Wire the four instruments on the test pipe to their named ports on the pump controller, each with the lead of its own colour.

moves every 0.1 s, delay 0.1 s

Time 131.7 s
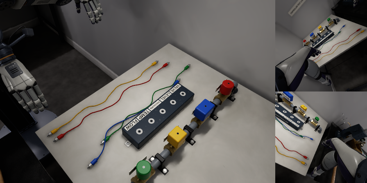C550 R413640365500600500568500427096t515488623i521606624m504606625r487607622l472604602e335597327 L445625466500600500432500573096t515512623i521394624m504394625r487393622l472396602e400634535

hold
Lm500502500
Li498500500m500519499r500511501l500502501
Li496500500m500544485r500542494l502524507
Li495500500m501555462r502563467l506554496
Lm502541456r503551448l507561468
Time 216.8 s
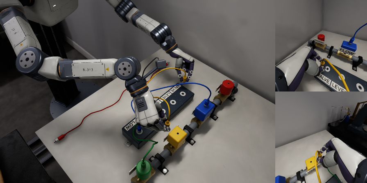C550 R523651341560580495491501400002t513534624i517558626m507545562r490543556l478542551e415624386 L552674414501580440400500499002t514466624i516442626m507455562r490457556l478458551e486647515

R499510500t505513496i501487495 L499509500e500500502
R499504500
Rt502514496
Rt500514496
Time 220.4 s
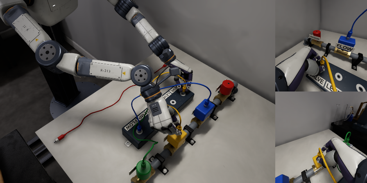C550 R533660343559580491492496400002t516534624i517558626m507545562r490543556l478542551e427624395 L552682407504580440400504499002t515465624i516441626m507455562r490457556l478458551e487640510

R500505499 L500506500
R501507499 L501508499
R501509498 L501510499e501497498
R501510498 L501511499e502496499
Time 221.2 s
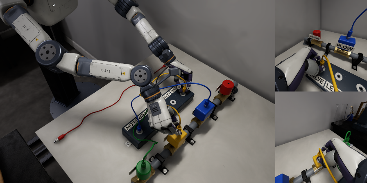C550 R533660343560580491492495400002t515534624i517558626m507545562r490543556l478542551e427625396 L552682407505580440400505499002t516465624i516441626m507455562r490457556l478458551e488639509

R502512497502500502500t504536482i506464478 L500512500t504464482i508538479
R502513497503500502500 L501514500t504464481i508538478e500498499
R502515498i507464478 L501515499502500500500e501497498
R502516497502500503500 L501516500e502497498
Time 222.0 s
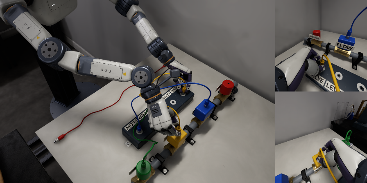C550 R533662343558581493491498400002t516534624i517557625m507545562r490543556l478542551e429624398 L552683407506579439400507499001t517463623i516440626m507455562r490457556l478458551e489637509

R501520497 L501521500t503466483i508540477e498500497
Le498502498
hold
hold
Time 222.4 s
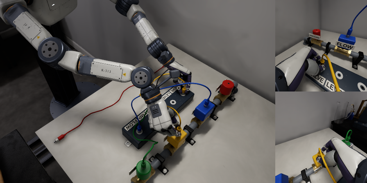C550 R533662343559581493492498400002t517534624i517557625m507545562r490543556l478542551e429624398 L551684407506579439400507499001t518463623i516440626m507455562r490457556l478458551e489636509

hold
R501512498t503536482i507465480 L502510500t502467483i507539478e502498501
R501504499t503533484i506467482 L501504500t502470485i507537480e506494504
R501500499t503532485i506469483 L501500500t501471486i506535481e506494505
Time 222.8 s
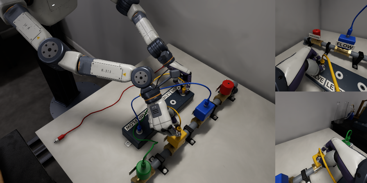C550 R533662343558581493492498400002t516534624i517557625m507545562r490543556l478542551e429624398 L551684407506580440400506499001t518463623i516440626m507455562r490457556l478458551e490635509

R500498500t503531486i506470484 L500498500t502472487i506534483
R499497500t503530487i505471485 Lt502472488i506533484
R499498500t503527489i505474488 Lt502475490i505529487
Rt502519494i503481493 L499499501t501483494i503521492
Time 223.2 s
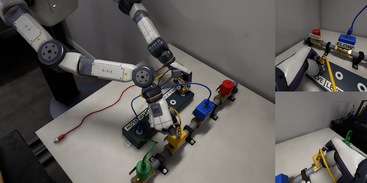C550 R533662343557582494491499400002t515534624i516557625m507545562r490543556l478542551e429624397 L552684407505580441400505499002t516465624i516441626m507455562r490457556l478458551e492634511

Ri503481492 L499499501t501487496i503516495
Rt503523492i504478491 Lt501486495i503517494
Rt503516495i503486495 Lt502483494i504520492
Rt503517494i502484494 Lt503480492i504523490
R500500500t503521492i503480491 L499500500t503476490i504527488
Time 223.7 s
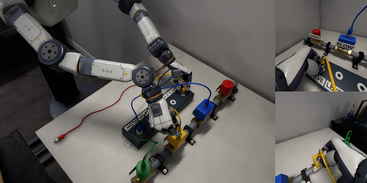C550 R533661343557582494491499400003t515533625i517558626m507545562r490543556l478542551e429624397 L552683407505581441400505499002t516465624i516440626m507455562r490457556l478458551e492634511

R500502500t503524491i503477490 L499502500t503473489i504529487
R499503501t502512496i501489496 L499504500t501486496i502515495
R499503500t500499500i495501500 Lt500501500i501500500
Rt500497500i495503500 Lt500503500i500498500
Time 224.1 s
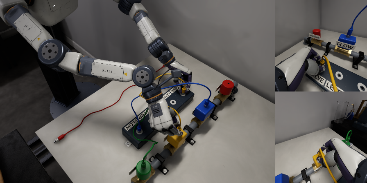C550 R534662343557582494491499400002t515534624i521557626m507545562r490543556l478542551e429624397 L552684407505580441400505499002t517464624i517440626m507455562r490457556l478458551e491634511

Rt501495501i498504500 Lt499505500i499496500
Rt500490500i498510499m500500502r500499502l500499501 Lt499510500i499491499m500501503r500501502l500501501
Rm500497504r500496503l501498505 Lt499508500i499491498m500501506r500504503l501503503
Rt500496500i499506500m500499505r500499505l500499504 Lt499504500i499495499r500501505l500501504
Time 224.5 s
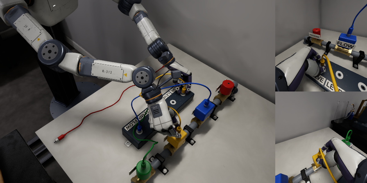C550 R533662343557582494491499400011t515528625i516563626m507545563r490543556l478541551e429624397 L551685407505581441400505499010t517470624i516435626m507455563r490457556l478458551e491634510

Ri500501500m500498508r500499503l501498504 Li499500500m499500506r500501504l500501503
R497495500t500502500i500499500m500500506r500501505l500499504 L500494503t499500500m499500506r500500506l500499504
R492485500m500500502l501499504 L499485508501501498500m500500502r500501505l501501504
R484477502499499501500m500500502r500501503 L498476515503502496500m500500502r500500504l501501504
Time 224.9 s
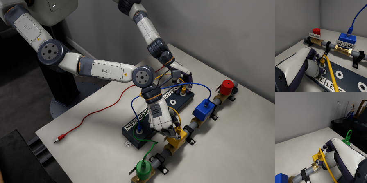C550 R533662343557582494491499400016t515524625i515569625m507543571r490541561l479539556e428624396 L551684407505581441400505499016t516475624i515431626m506456571r490459562l478460555e492634511

R475475506497498503500m500500502r500500502 L495471520506503494500m500500502r500500502
R467481511494497505500l500500501e465502474 L493471521508503492500e518487526
R461488514491496508500m500501502 L492473520511504491500
R458494517489495511500r500499501 L491475518513505490500
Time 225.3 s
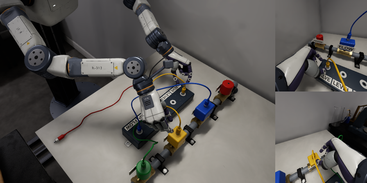C550 R524653345554583491493494400015t515525624i515569625m507543573r490541565l479539559e418625388 L550674414510584446401513502016t515475624i515431626m506456574r490460566l479461559e498632521

R457497518488494512500 L490477518513505489500
R457498518488494513500 L490478518513505489500
R458499516490494513500e469496485 L491480518513505490500
R462499512491495512500e474492487 L492484516512505491500
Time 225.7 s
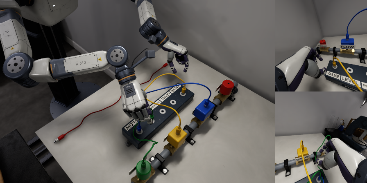C550 R507651352542589481502478402016t515525624i515569625m507544574r490540566l479539560e403626381 L547664422520589460404527512016t515475624i515431626m506456574r490460566l479461559e503626528

R469501509493496511500e480494491 L494488514510504493500
R477501506495497509500 L495493511508503495500
R485501504497498506500 L497496508505501497500
R492501501499499504500 L499499504503500499500
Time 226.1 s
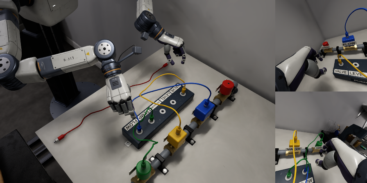C550 R494651356530592474512470405016t515525624i515569625m507544574r490540566l479539560e394624377 L544659428528592471409534522016t515475624i515431626m506456574r490460566l479461559e506621532

R497501501 L499499501
L500500500501500500500
hold
hold
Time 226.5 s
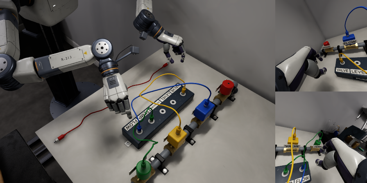C550 R491651356527592474514469406015t515525624i515569625m507544574r490540566l479539560e393623376 L544659430529592474409535523016t515475624i515431626m506456574r490460566l479461559e506621532

hold
L500500499e497511500
Le493524500
Le490531499
Le488532498
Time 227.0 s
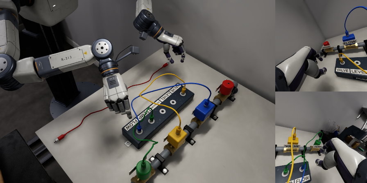C550 R491651356527593474514469406015t515525624i515569625m507544574r490540566l479539560e393623376 L544659429529592474409535523016t515475624i515431626m506456574r490460566l479461559e505625532

Le485533496
L500500500e483533494
Le482531493
L500500500e480530491
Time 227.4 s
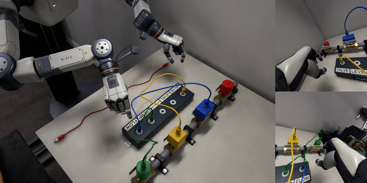C550 R491651356528592474514469406015t515525624i515569625m507544574r490540566l479539560e393623376 L544658430528592474409534523016t515475624i515431626m506456574r490460566l479461559e499637530

Le482524491
hold
hold
hold
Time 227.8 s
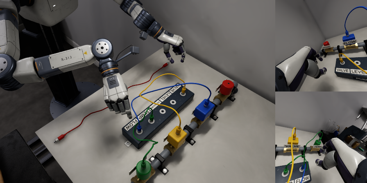C550 R491651356527593474514469406015t515525624i515569625m507544574r490540566l479539560e393623376 L544659430528592474409534523016t515475624i515431626m506456574r490460566l479461559e493646527

R492501501498499503500 L499496505502501497500
R482502503497498507500 L497493510505502495500
R469503504495497512500 L495493517510503494500
R462503505495497515500 L493496521514503494500
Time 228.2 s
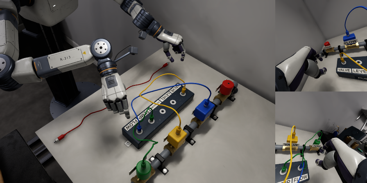C550 R488652356524593472516468407016t515525624i515569625m507544574r490540566l479539560e391623376 L544657431531592477410537525016t515475624i515431626m506456574r490460566l479461559e494646528

R458505504495496517500 L493499525516503493500
R458506504495496518500e478490494 L493501526517503493500
R458506504494496519500 L494503527518503494500
R457505505494496519500 L494504527518503494500
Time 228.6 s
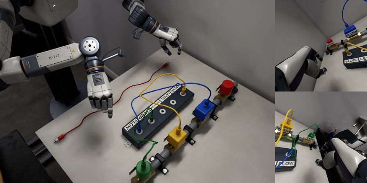C550 R472654358505594466528466410015t515525624i515569625m507544574r490540566l479539560e382621373 L542656441540592494415539536016t515475624i515431626m506456574r490460566l479461559e496645534

R457506505494496519500 L494505526518503494500
R457506504495496519500 L494506525518503494500
R458508504495496518500 L495509522518504495500
R458510503495496519500 L497513519518504496500
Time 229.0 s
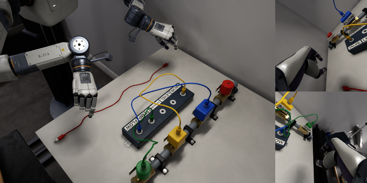C550 R454655360484590459542468415015t515525624i515569625m507544574r490540566l479539560e373618372 L540658453548587514421536549016t515475624i515431626m506456574r490460566l479461559e498644540

R460514502496496519500 L498517516519504497500
R463518501497496519500e483495500 L498519514519503498500
R467523500498496519500 L499522511518504499500
R470526498498495519500 L500525509518504499500
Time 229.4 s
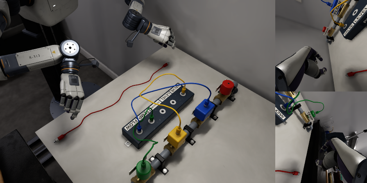C550 R437660361464580452554476419015t515525624i515569625m507544574r490540566l479539560e365616372 L539664460553578532425526561016t515475624i515431626m506456574r490460566l479461559e499643542

R472530496499495519500 L501527508518504500500
R474532496500495518500 L501526507518503500500e500499495
R478530496500496516500 L500523505516503500500
R483524496500497513500 L500518504512503500500
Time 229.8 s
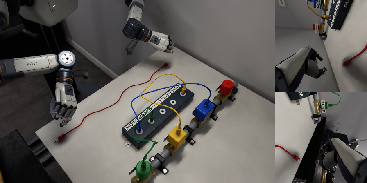C550 R425671360448568448564490424015t515525624i515569625m507544574r490540566l479539560e360617373 L539673464556568548429510569016t515475624i515431626m506456574r490460566l479461559e499644541

R488517498500498509500 L500513503508502500500
R492511499500499506500 L501508503505501500500
L500504502503501500500
R499502500
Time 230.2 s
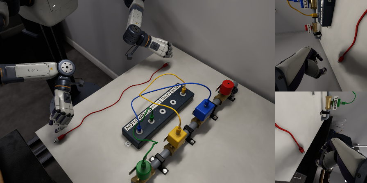C550 R419678359441560446567499426015t515525624i515569625m507544574r490540566l479539560e360619373 L539679466558561554431501572016t515475624i515431626m506456574r490460566l479461559e498644540

L500501500500500500500
hold
hold
hold
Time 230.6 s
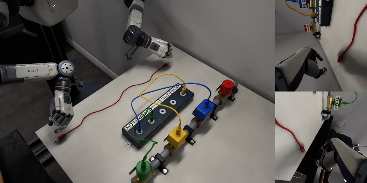C550 R419679359441560446567500426015t515525624i515569625m507544574r490540566l479539560e360619373 L539679466558560555431500572016t515475624i515431626m506456574r490460566l479461559e498644540

R501510499500499500500 L499509500500502500500
R501521499 L499520500500504500500
R501531498500498500500 L499531500500505500500
R502536498e509511502 L500536499500505500500
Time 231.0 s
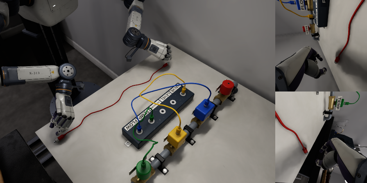C550 R419684358441560446567500426015t515525624i515569625m507544574r490540566l479539560e360621373 L539684466560560553433500575016t515475624i515431626m506456574r490460566l479461559e498645541

R502535499 L499535500500504500500
R501530500500499500500 L499529500500503500500
R500522500 L499521500
R500514500 L500513500
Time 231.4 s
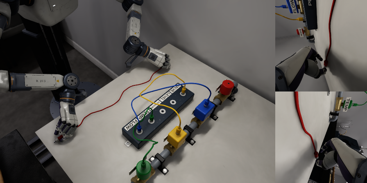C550 R420697358442560445569500427015t515525624i515569625m507544574r490540566l479539560e364625374 L539697466562560550437500578016t515475624i515431626m506456574r490460566l479461559e495650542

L500506500
hold
R500501500 L500501500
Rt501505500i500495500 Lt500496501i500506500
Lt500496500
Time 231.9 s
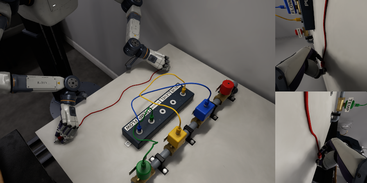C550 R420699358442560445569500428015t514525624i515568625m507544574r490540566l479539560e365627375 L539699466562560550437500578016t515475624i515431626m506456574r490460566l479461559e494651542

Rt501505500i500494500 Lt500495500i500507500
Rt501505500i501494500 Lt501494500i501507500
Rt501505500i501494500 Li501508500
Rt501505500i501493500 Lt500495500i501509499
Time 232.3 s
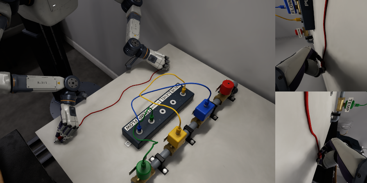C550 R420699358442560445569500428008t514530625i515564626m507544574r490540566l479539560e365627375 L539699466562560550437500578008t514470625i515436626m506456574r490460566l479461559e494651542

Rt500505500i501492500 Lt500494500i501509499
Rt501503499i501494498 Lt501493498i502510497r500500499
Rt501510496i502488495m500500498r500500498l500501498 Lt502486495i503516494m500500497r500500497l500499498
Rt502517493i503482492m500500497r500500497l501500497 Lt503480492i504522491l501500497
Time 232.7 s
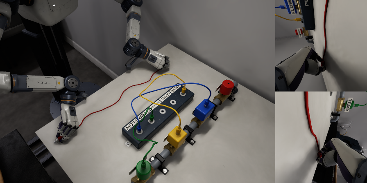C550 R420699358442560445569499428004t514533625i515560627m507544574r490540566l479539560e365627375 L539699466563560550437501578004t514467625i515440627m506456574r490460566l479461559e494651542

Rt502519493i503481492m500500497r500500497l501500497 Lm500500497r500500497l501499497
Rm500500497r500500497l501501497 Lt502480493m500500497r500500497l501499498
Rm500500497r500500497l501500497 Lt502481493i504522491m500500497r500500497l501500498
Rm500500497r500500497l500500498 Lm500500497r500500497l500500498
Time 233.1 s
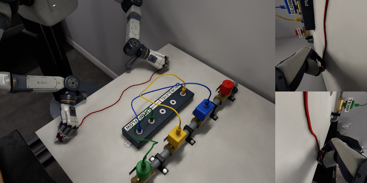C550 R420699358442560445569499428002t515534624i516559626m507544571r490540562l479539556e365627375 L539699466563560550437501578002t515466624i516441626m506456570r490460562l479460556e494651542

Rm500500497r500500497l500500498
Lm500500497r500499497l500500498
R500496501501500500500t503525490i505474488m500500497r500501498l500501498 L500496500499500500500t504474489i506529487m500500497l500499498e504496501
R502487502501500499500t503526489i505473487m500500497 L500488501498499500500t504472488i506530486m500500497r500499498l500499498
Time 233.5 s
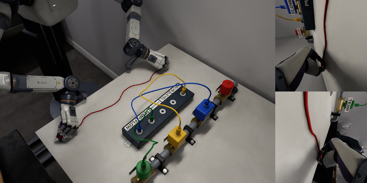C550 R420699358442560445569499428002t515534624i516559625m507544567r490540559l479540553e365627375 L539699466562560550437501578002t515466624i516441626m506456567r490459558l479460553e494651542

R505475503500501497500t503524491i504476490r499501498 L502476500495498500500t503475490i505527488m500500497r500499498
R508466506500502494500t502515495i502484494m500500497l500501499 L502467500492498501500t502483494i503519493l500499499
R510464508501503491500t502511497i500487496m500501498r500501499 L504464499489497501500t502486496i503516495m500499498r499499499l500499499
R513465508501503488500t503512496l500501499e498487497 L505466498488497502500r499499499
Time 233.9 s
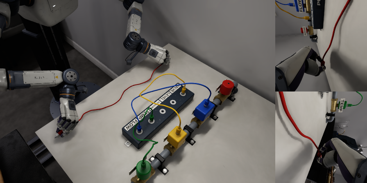C550 R422689360445564446568496427002t514534624i517559626m507544563r490541557l478541552e363624374 L539689466561565546436506576003t515466624i516441626m506456563r490458556l478459551e496649544

R514470507501503487500r500502499 L506471497488496502500i503516494r499498499
R512476506501503488500 L505478497489497502500
R509483505501503491500 L504485498492498502500
R506489503501502494500 L503490498495499501500
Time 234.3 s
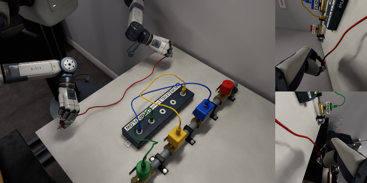C550 R428678363454573449563486424003t515534624i516560626m507545563r490543556l478542551e362620373 L541679464557573538432516572004t514467625i516442626m506455562r489457556l478458551e498646547

R504494502 L502494499497499500500
hold
hold
Lt504484495i502514495
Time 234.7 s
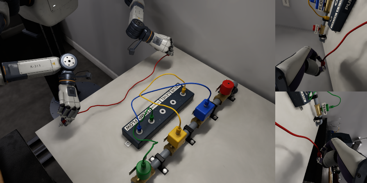C550 R429676363456575450562484423003t515534624i516560626m507545563r490543556l478542551e362620373 L542677464556575536431518570004t514467625i516442626m506455562r489457556l478458551e498646547

hold
hold
L500500499e493510499
Le484523497
